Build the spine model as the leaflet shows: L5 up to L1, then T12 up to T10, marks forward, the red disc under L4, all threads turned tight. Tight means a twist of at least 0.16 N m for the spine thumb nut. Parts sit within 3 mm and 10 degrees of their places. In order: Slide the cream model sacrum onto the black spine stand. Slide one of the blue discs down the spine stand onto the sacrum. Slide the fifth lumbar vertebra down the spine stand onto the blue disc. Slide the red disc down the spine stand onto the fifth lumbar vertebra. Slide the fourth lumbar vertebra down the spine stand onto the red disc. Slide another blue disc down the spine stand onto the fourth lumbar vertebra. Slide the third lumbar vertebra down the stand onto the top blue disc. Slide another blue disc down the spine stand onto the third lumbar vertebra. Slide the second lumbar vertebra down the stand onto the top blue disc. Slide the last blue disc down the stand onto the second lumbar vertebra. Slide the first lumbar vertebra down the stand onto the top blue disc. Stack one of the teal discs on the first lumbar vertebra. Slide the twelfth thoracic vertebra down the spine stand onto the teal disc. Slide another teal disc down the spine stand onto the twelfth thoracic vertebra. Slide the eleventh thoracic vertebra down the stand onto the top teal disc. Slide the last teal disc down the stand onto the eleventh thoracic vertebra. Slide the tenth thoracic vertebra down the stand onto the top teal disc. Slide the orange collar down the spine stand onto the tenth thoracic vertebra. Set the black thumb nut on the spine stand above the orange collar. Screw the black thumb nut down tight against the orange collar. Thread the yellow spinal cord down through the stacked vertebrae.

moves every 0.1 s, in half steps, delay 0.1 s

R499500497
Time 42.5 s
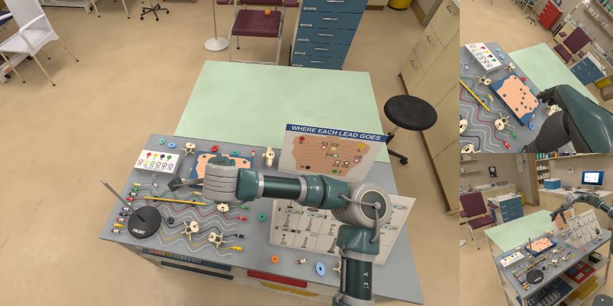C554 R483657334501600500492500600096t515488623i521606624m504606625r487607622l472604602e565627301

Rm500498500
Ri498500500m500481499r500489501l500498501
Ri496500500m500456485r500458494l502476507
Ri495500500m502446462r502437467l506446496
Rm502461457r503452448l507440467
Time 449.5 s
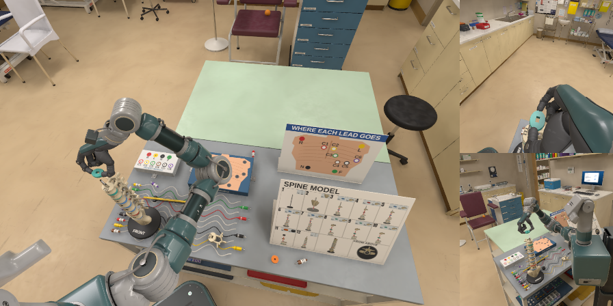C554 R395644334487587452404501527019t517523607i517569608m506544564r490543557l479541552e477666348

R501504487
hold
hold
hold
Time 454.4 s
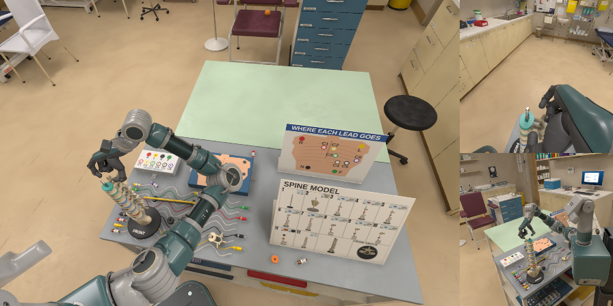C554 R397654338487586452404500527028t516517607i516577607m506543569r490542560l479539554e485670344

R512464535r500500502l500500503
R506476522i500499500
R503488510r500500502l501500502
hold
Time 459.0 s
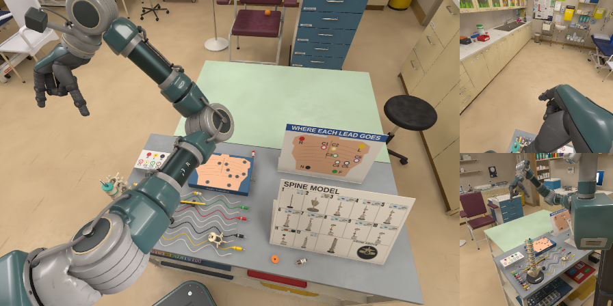C554 R400587347487587452404501527071t515488623i515606624m506543574r490541566l479539560e480608347

R500484496e508484497
Re503496499
R499496497
hold
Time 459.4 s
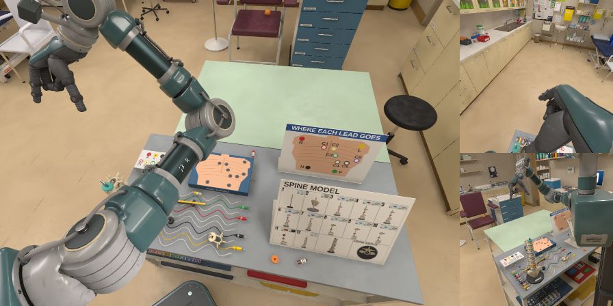C554 R400584347487587452404501527071t515488623i515606624m506543574r490541566l479539560e481604347

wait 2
B500500498
B499500487
B497501471
B495501453
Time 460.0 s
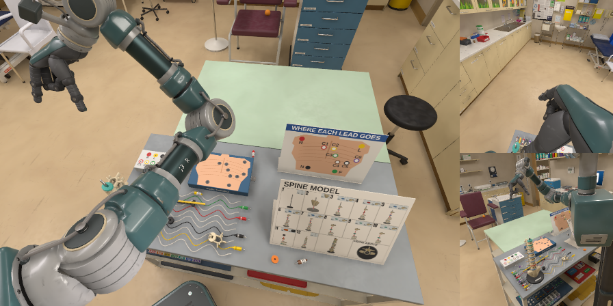C554 R401584347486587452404501528071t515488623i515606624m506543574r490541566l479539560e482604346

B493502440
B492502431
B492502427
B493502429
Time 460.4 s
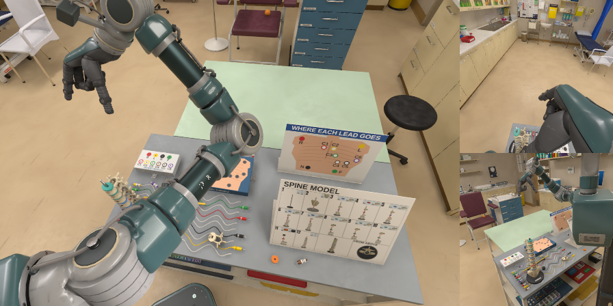C554 R420584346479587454410501543071t515488623i515606624m506543574r490541566l479539560e499604332

B494502436
B495501447
B496501461
B497500478
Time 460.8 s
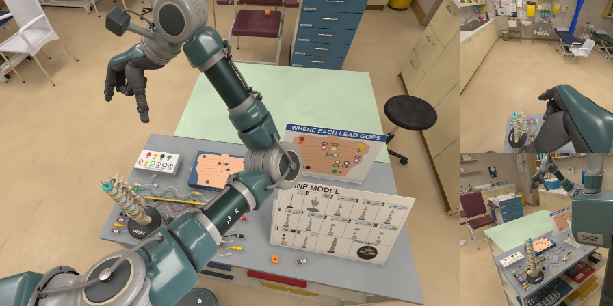C554 R441584341471587459419501559071t515488623i515606624m506543574r490541566l479539560e516604313

hold
hold
hold
hold
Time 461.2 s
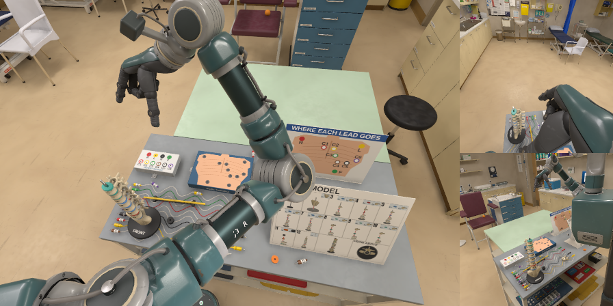C554 R445584339469587460422501562071t515488623i515606624m506543574r490541566l479539560e519604308

hold
hold
R499510497t500510501i500495501
R499522502502498501500t500515502i500489502
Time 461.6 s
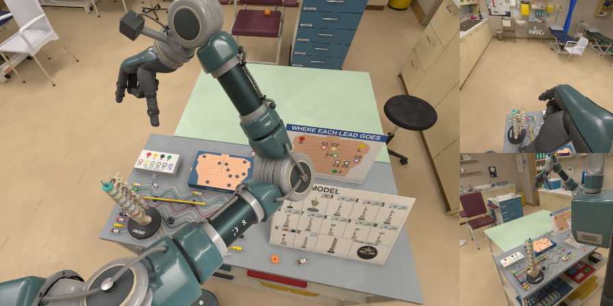C554 R445584339469587460421501562071t515488623i515606624m506543574r490541566l479539560e519604308

R500540506502494501500t500514501i500488501
R503556508502492501500t500511500i500487500
R504578510501490503500t500510500i500489500
R506594513503488503500t500511500i500488500
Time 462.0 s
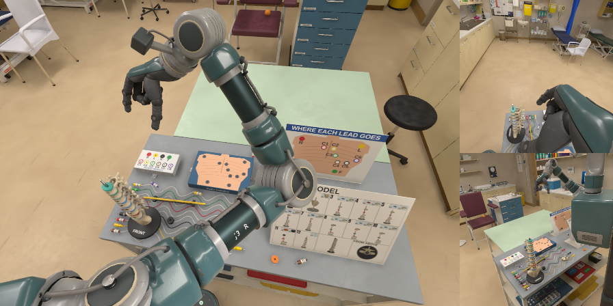C554 R446592341470587460419500559047t515505625i515591625m506543574r490541566l479539560e521608305

R506610517505488504500t500502500i500498500
R505620519506490502500t500506499i500494500m500500499r500500499l500500498
R503626520504494501500t500502500m500500501r500499500l500500499
R499626519t500503500i500495500m500500501e509532467
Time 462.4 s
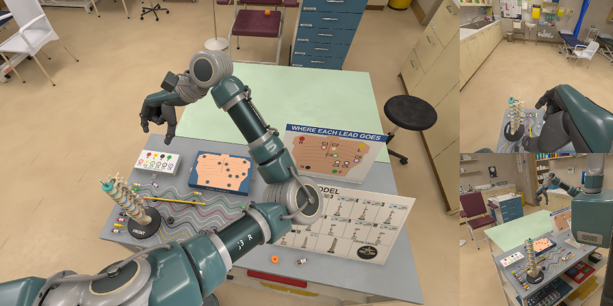C554 R447614344471587459415496552034t515513625i515582625m506543574r490541566l479539559e524617298

R494626519501504498500t500502500i500497500l500500501
R492626520502510494500t500508499i500492499m500500498r500500498l500500499
R487626521500518494500t500501500i500498500m500500499r499500500l500500501
R484626517499524493500i500502500m500500501r500500501
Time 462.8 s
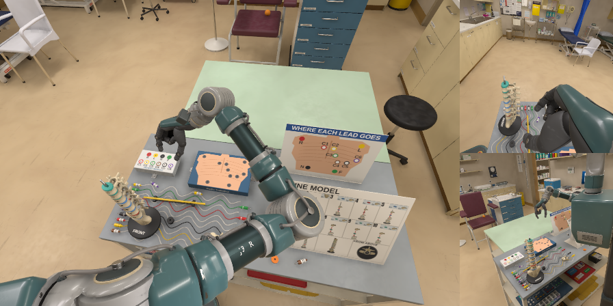C554 R447640349471587460415497553026t515518624i515575625m506543574r490540566l479539559e525624292

R484626513500528494500m500500501
R484626507500530494500
R489626500501532496500
R492626493503532499500
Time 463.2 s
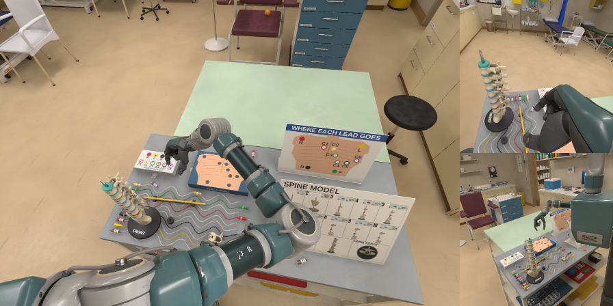C554 R444666352468588465426500568028t515517625i515576625m506543574r490540566l479539560e525631287

R502620479503536499500
R512614466503540499500
R526604452502544501500
R537596441502546501500
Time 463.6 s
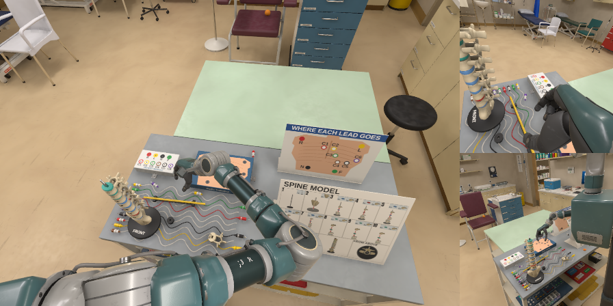C554 R444691349461589474445500583028t515517625i515576625m506543574r490540566l479539560e526636277

R545582432502548501500e525484422
R550570425501548503500
R554562420501548503500
R558560415499550502500
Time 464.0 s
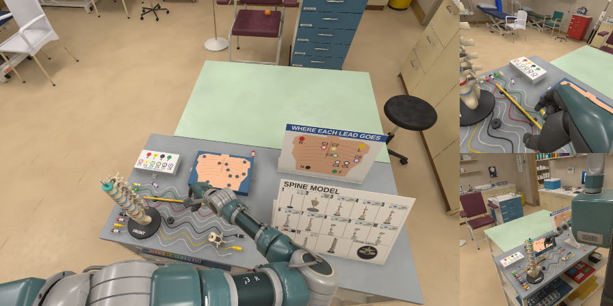C554 R453708337454588489475499597028t515517625i515576625m506543574r490540566l479539560e530635260

R562558415497550501500
R561554417497548501500
R555550427497542501500
R546542439498536499500
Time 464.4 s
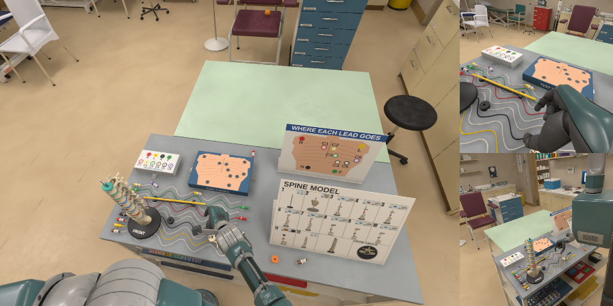C554 R465719321450587505509499600028t515517625i515576625m506543574r490540566l479539560e521643228

R533532455498528499500
R521524470500520500500
R511514483500510500500
R505506493500504500500
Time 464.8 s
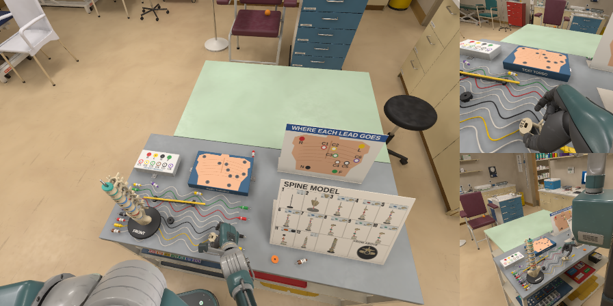C554 R473726312452586515529500596028t515517625i515576625m506543574r490540566l479539560e510646212

hold
hold
hold
hold
hold
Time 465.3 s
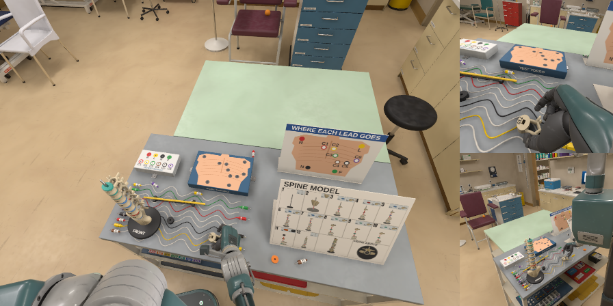C554 R474726311452586516531500595028t515517625i515576625m506543574r490540566l479539560e508646210

R496500505
hold
hold
hold
R492508503
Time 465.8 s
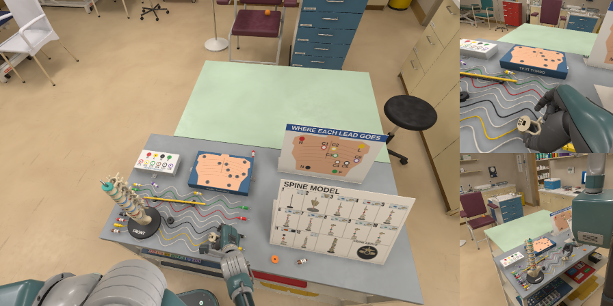C554 R473726312452586516531500595028t515517625i515576625m506543574r490540566l479539560e508647211

R486518507498502499500
R480530511
R480540511498504499500
R481542510
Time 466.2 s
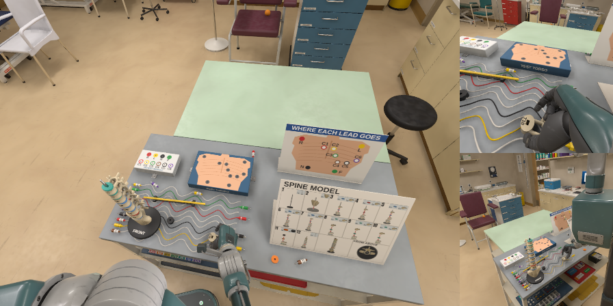C554 R471731313452587515531500595028t515517625i515576625m506543574r490540566l479539560e505650212

R484538507
R491528505
R495520502
hold
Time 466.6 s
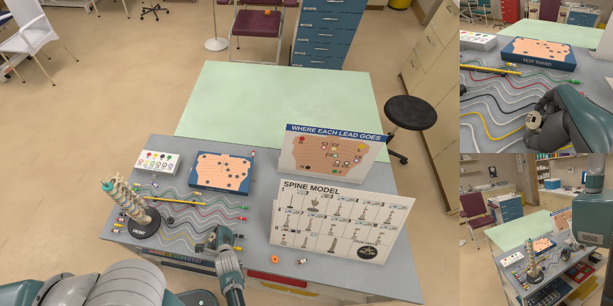C554 R469738315453587516532500595028t515517625i515576625m506543574r490540566l479539560e501655214

hold
hold
Rt499500500
Rt499504500i500498500
Rt499506500i500495500
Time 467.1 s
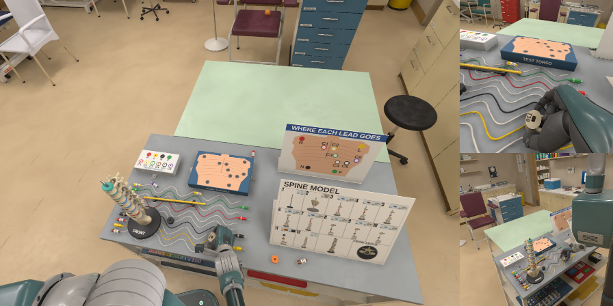C554 R468738315453587516532501595028t516517624i515577625m506543574r490540566l479539560e500656215

hold
Rt499505500i500495500
Rt499505500i499495500
Rt499505500i499498500
